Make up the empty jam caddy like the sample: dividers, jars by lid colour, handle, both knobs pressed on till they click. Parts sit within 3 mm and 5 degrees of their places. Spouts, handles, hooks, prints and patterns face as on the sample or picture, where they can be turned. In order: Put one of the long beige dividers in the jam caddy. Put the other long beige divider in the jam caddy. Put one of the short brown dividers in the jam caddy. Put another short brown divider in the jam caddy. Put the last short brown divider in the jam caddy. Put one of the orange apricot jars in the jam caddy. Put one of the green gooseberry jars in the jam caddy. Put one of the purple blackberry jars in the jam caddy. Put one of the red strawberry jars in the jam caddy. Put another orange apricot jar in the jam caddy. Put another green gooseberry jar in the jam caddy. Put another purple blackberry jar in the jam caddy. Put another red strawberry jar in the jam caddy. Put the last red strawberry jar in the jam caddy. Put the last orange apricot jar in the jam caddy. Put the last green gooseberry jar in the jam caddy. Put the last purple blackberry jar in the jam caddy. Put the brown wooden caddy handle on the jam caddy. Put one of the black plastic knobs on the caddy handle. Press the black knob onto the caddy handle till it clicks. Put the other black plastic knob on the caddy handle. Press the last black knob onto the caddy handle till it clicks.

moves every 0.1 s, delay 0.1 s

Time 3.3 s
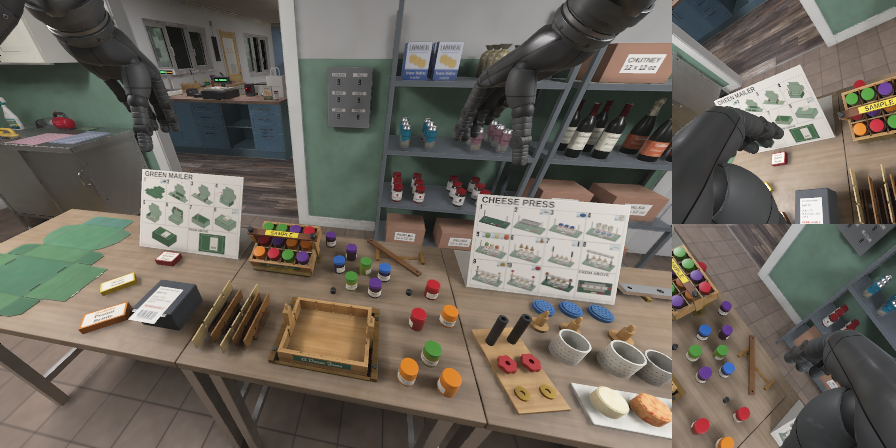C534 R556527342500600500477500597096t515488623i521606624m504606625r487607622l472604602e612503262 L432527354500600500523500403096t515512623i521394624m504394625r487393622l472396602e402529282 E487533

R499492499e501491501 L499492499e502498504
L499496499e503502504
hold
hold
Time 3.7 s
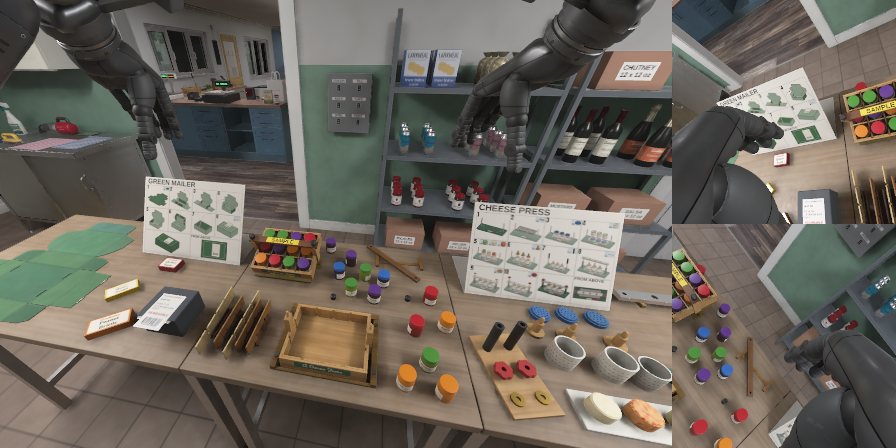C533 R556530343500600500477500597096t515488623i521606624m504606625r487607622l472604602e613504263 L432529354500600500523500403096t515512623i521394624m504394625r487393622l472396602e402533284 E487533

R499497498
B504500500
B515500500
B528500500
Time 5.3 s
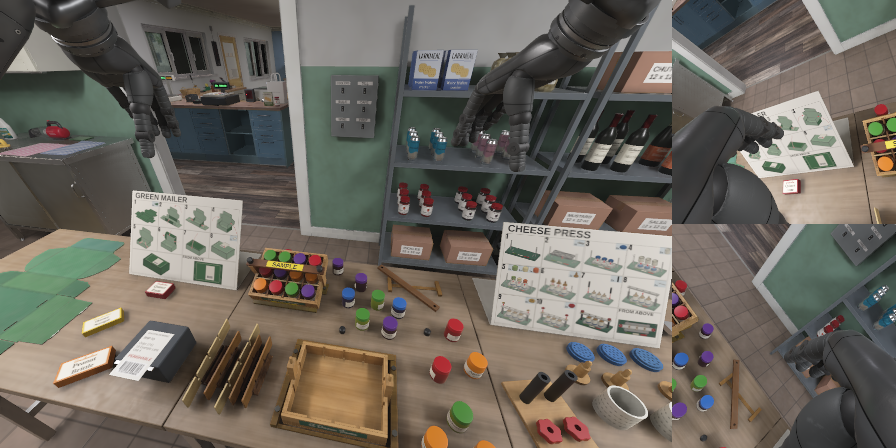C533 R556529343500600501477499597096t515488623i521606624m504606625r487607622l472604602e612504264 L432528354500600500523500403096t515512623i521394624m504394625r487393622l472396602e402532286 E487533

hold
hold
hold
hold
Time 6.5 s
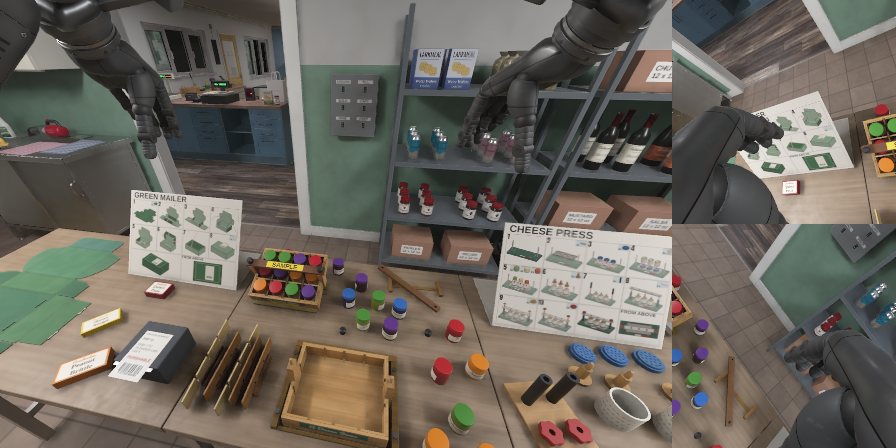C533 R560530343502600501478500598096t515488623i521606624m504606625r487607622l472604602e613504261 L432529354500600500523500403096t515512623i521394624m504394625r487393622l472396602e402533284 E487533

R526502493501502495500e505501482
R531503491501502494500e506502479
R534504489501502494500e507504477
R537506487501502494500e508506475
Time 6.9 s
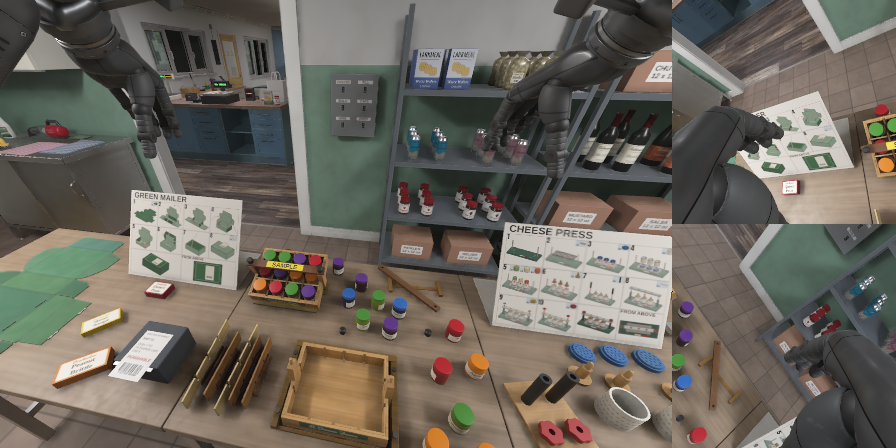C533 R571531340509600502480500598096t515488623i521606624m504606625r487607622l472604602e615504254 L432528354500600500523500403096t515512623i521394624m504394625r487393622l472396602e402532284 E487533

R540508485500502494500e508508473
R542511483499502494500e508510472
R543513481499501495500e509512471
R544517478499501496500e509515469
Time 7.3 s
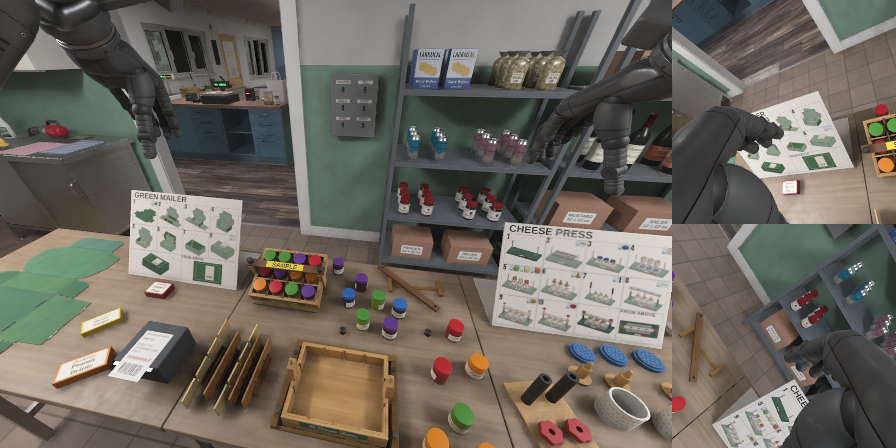C533 R590535334517599501483502599096t515488623i521606624m504606625r487607622l472604602e620509240 L432528354500600500523500403096t515512623i521394624m504394625r487393622l472396602e402532284 E487533

R543520477498501496500e509518469
R540525475497500497500e509521471
R537528475497499498500e509524472
R533532474497498500500e509528473
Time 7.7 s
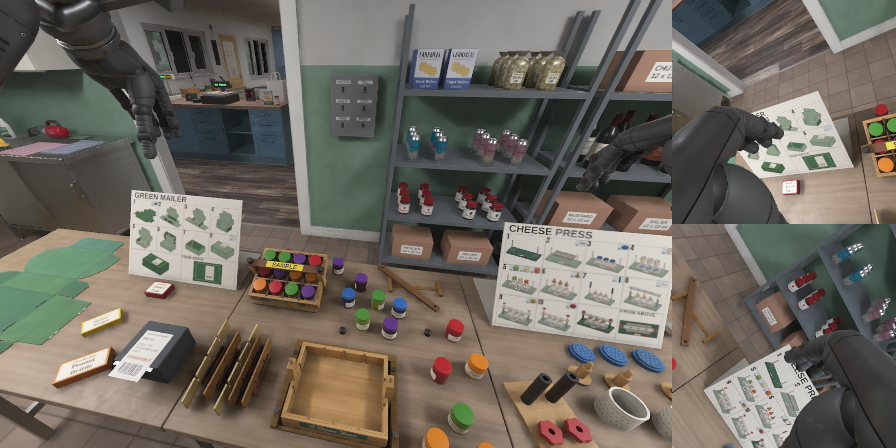C533 R608545324521598499484505599096t515488623i521606624m504606625r487607622l472604602e623518228 L432528354500600500523500403096t515512623i521394624m504394625r487393622l472396602e402533284 E487533

R529535475496497501500e508529475
R523538476496495502500e507531478
R518541478496494502500e507533480
R512543480497493503500e506535483
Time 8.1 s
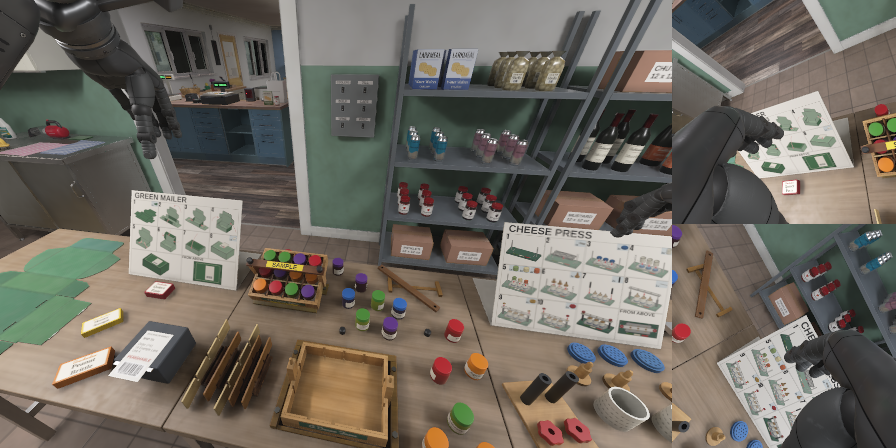C533 R619560314519598496478508597096t515488623i521606624m504606625r487607622l472604602e626531218 L432528354500600500523500403096t515512623i521394624m504394625r487393622l472396602e402533284 E487533

R506542483498492504500e505535486
R500543486498491504500e505537489
R494541489498491504500e504535492
R490539492499490505500e503534494
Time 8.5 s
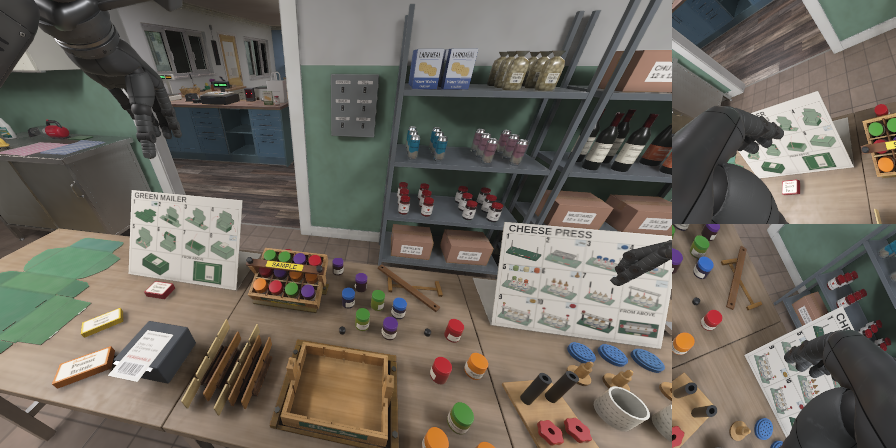C533 R621576308514599495468510594096t515488623i521606624m504606625r487607622l472604602e628543214 L432528354500600500523500403096t515512623i521394624m504394625r487393622l472396602e402533285 E487533

R487536494500489505500e502533496
R485532496500489505500e502532498
R483529497500490504500e501528500
R482525498501490504500e500525501 Le501501500
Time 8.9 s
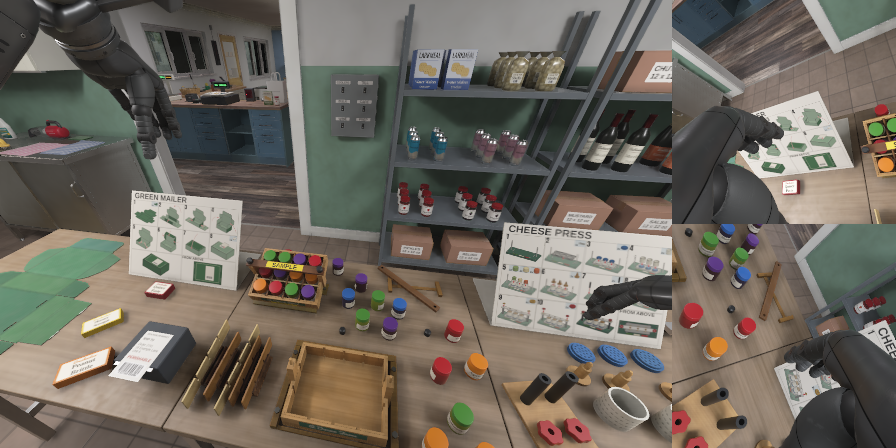C533 R617592305508600496454507588096t515488623i521606624m504606625r487607622l472604602e629557212 L432529354500600500523500403096t515512623i521394624m504394625r487393622l472396602e402533285 E487533

R482522499501491504500e500522502
R482517500501492504500e499520502
R484515500501493503500e499519503
R487510501502494502500e499512503
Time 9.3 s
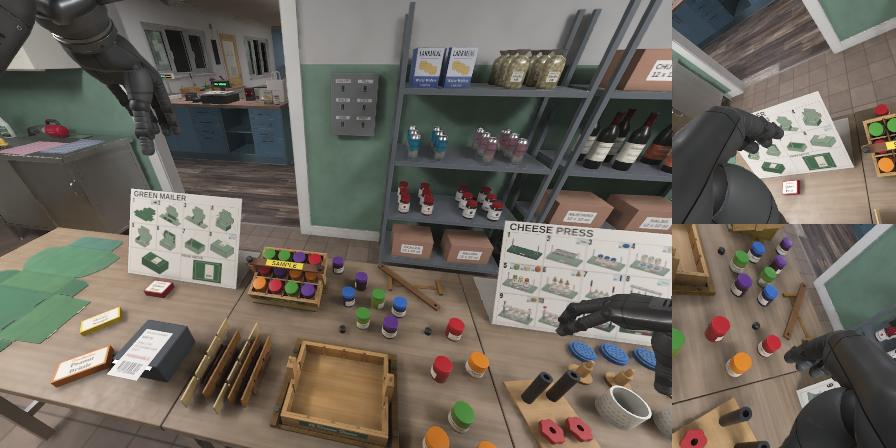C533 R610601305503600498442503582096t515488623i521606624m504606625r487607622l472604602e629565212 L432528354500600500523500403096t515512623i521394624m504394625r487393622l472396602e402532285 E487533

R489510501501495502500e500510503
R492505501e500508502
R496501500
R498500500500499500500
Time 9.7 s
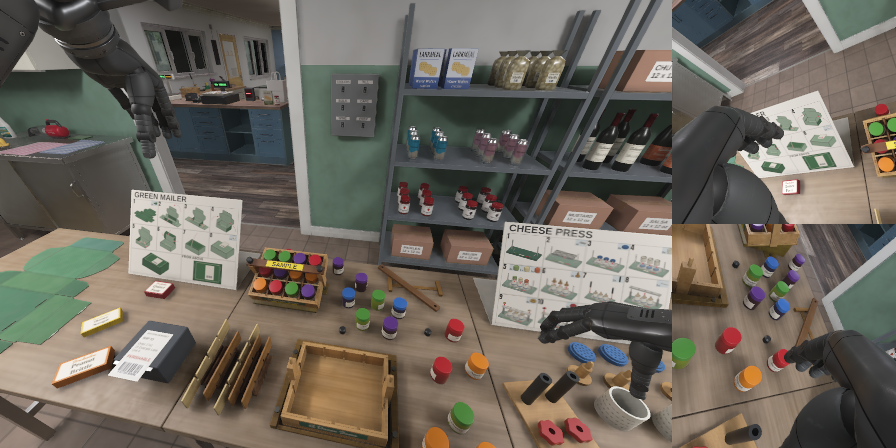C533 R605606305500600500437500577096t515488623i521606624m504606625r487607622l472604602e629571213 L432528354500600500523500403096t515512623i521394624m504394625r487393622l472396602e402532284 E487533

hold
R499499500
hold
hold
hold
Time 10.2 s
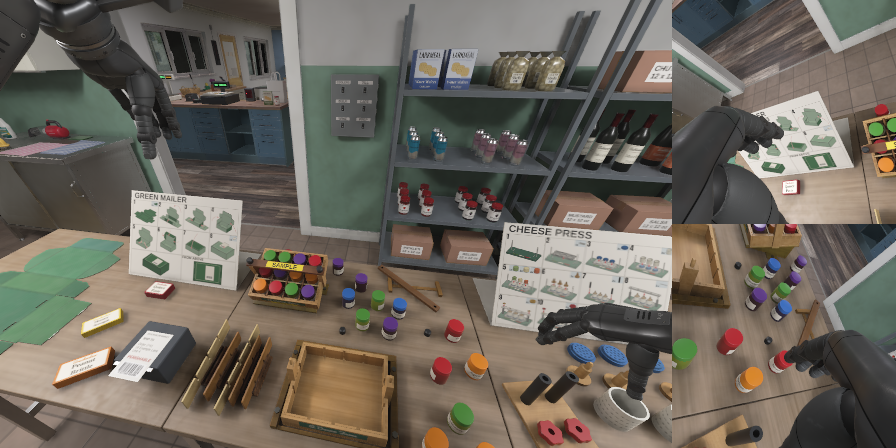C533 R605606305500600500436500577096t515488623i521606624m504606625r487607622l472604602e629571214 L432529354500600500523500403096t515512623i521394624m504394625r487393622l472396602e402533284 E487533

R499498500
R498498500
hold
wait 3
Ri501500500r500495501
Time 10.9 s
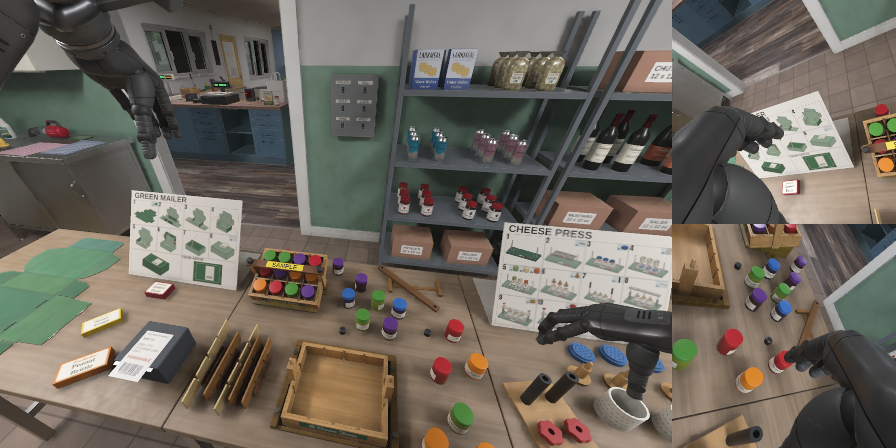C533 R605606305500600500436500577096t515488623i521606624m504606625r487607622l472604602e629571214 L432529354500600500523500403096t515512623i521394624m504394625r487393622l472396602e402533284 E487533

Rm501500500r500472499l501485506
Ri502500500m502500500r501440477l505454502
Rr502441452l507437478
Rr505465447l506452454
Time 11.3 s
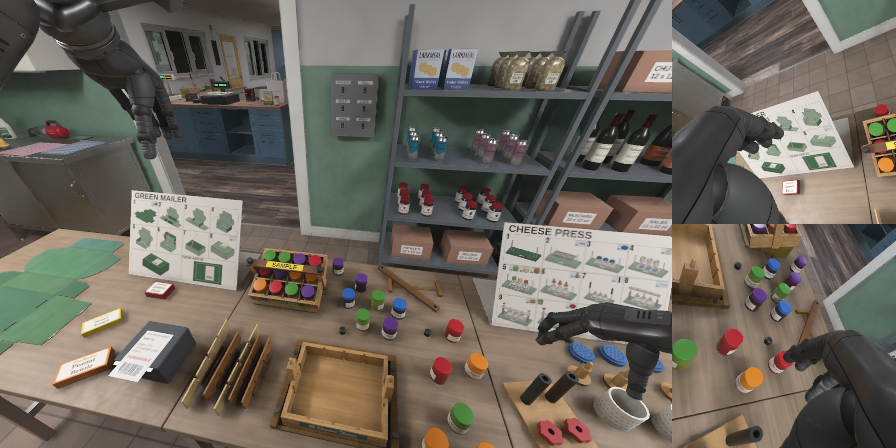C533 R605606305500600500436500577096t515488623i523605624m506606625r488549601l474559604e629571214 L432529354500600500523500403096t515512623i521394624m504394625r487393622l472396602e402533284 E487533

Rr503491467
Rr500500488
Rr500500497l500501493
Rl500501497
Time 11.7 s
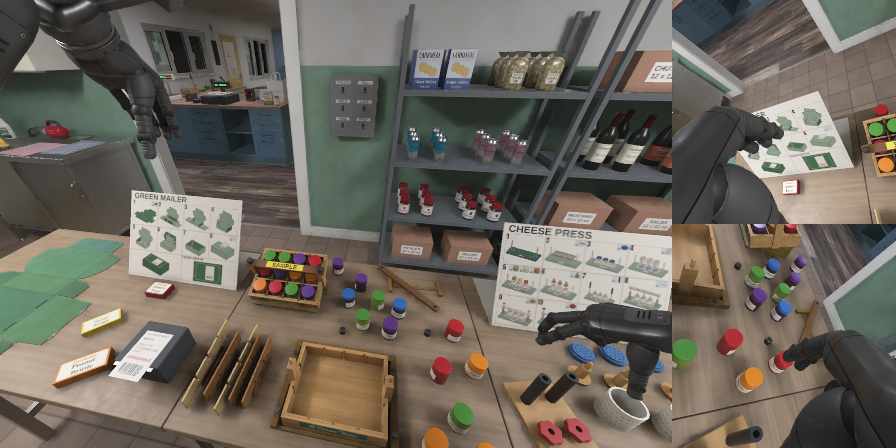C533 R605606305500600500436500577096t515488623i523606624m506606625r490540567l479538562e629571214 L432529354500600500523500403096t515512623i521394624m504394625r487393622l472396602e402533284 E487533

Rl500501497 Li501500500r500505501
Lm501500500r500528499l501515506
Li502500500m502500500r501560478l505546502
Lr502559452l507564478
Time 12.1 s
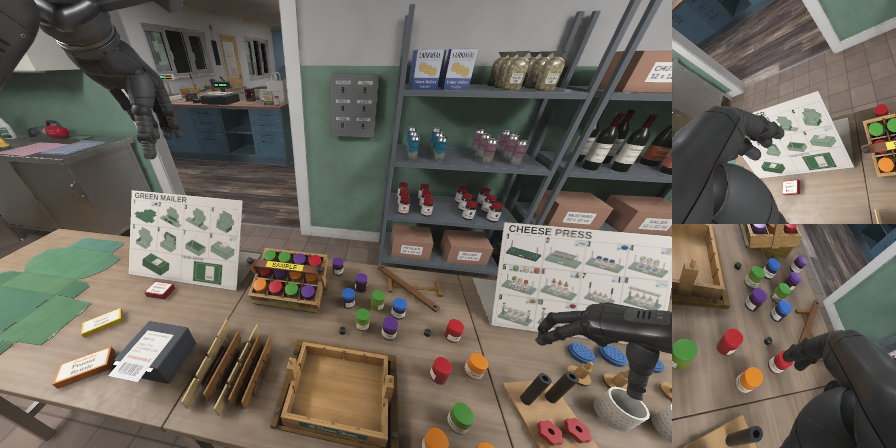C533 R605606305500600500436500577096t515488623i523606624m506606625r490540567l479539560e629571214 L432529354500600500523500403096t515512623i522395624m504394625r487411622l472404606e402533284 E487533

Lr503536447l506548454
Lr502509466l503521458
Ll500500478
Lr500499497l500499493
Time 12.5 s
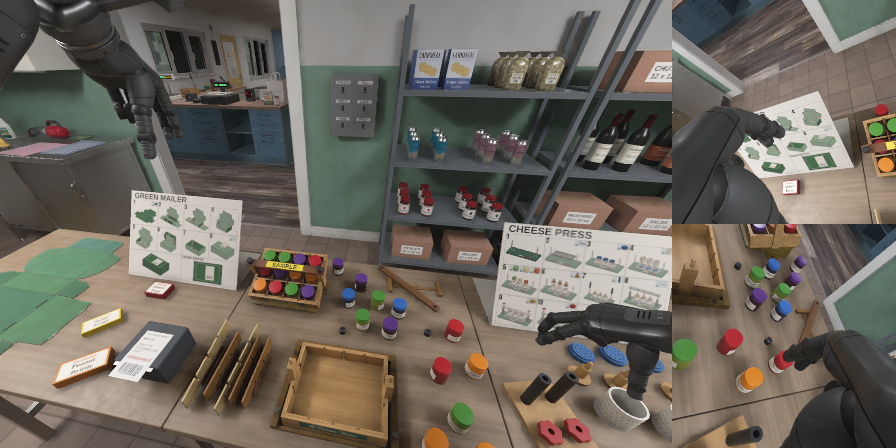C533 R605606305500600500436500577096t515488623i523606624m506606625r490540567l479539560e629571214 L432529354500600500523500403096t515512623i523394624m506394625r490460568l478462564e402533284 E487533

L500500496t500496501i501507501m500504500l501499497
L505502486500498500500t500490501i501513501m500510500r500500499l501500498e491495491
L510509476500495500500t500489501i500514501m500512500e484493485
L514522468501491500500t500488500i500512500m500512500e478494480
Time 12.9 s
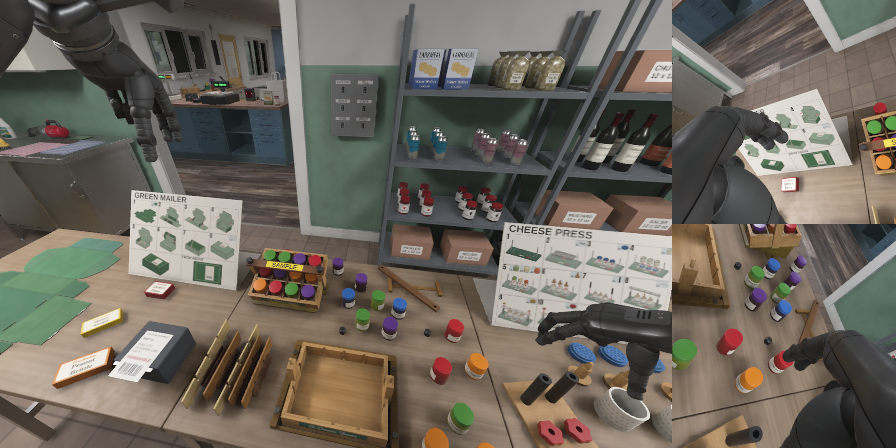C533 R605606305500600500436500577096t515488623i523606624m506606625r490540567l479539560e629571213 L434530349499600500526500403084t515504624i524407626m506403625r490460566l479461560e398531281 E487533

L515536466501489500500t500488500i500511500m500512500e477496478
L512547471500486500500t500487500i500511500m500512500e481496480
L509553480500485500500t500486500i500511500m500512500e487495484
L506557487500484500500t500488500i500512500m500512500e492493488
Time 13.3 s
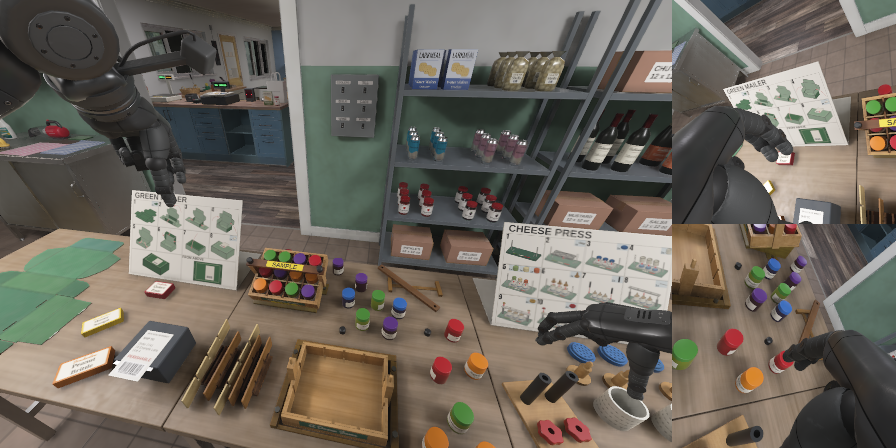C533 R605606305500600500436500577096t515488623i523606624m506606625r490540567l479539560e629571214 L440545339499600501541502409059t515491624i524419626m506415625r490460566l479461560e392530275 E487533

L503558492500484499500t500490500i500512500m500512500e496500496
L501558495500484499500t500491500i500513500m500512500e500511506
L500559497501484500500t500491500i500513500m500512500e503518512
L499559499501484501500t500490500i500506500m500512500e507513513
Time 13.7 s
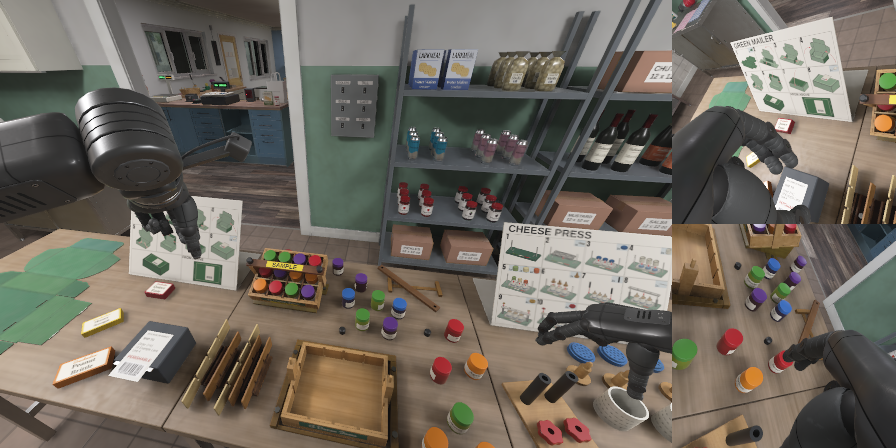C533 R605606305500600500436500577096t515488623i523606624m506606625r490540567l479539560e629571214 L441572335498600502562503422028t515477624i524436626m506432625r490460566l479461560e389533274 E487533

L499558500501484501500t500490500i500505500m500505500e509511514
L499558501500484500500t500497500m500502500e512518518
L500559500500484500500t500495498i499506498m500504498r500500499l500500499e512527520
L499559501501483501500t500499500i500501500m500501500r500500499e513530520
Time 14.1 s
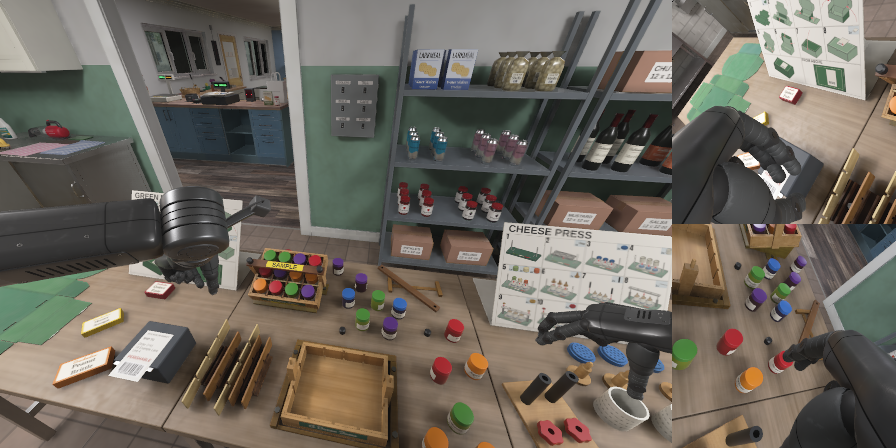C533 R605606305500600500436500577096t515488623i523606624m506606625r490540567l479539560e629571214 L441593335497600502577504436015t515469624i524440626m506438625r490460566l479461560e392537279 E487533

L499559501501484501500t500497499i500501499m500501499r500499500e514532519
L499558501501484501500t501490498i499504499m500504499r500500498l500500498e514533517
L499558500501484500500t502481493i498509496m500509496r500500497l501500497e516535516
L499559500501484501500r500500497e517535514
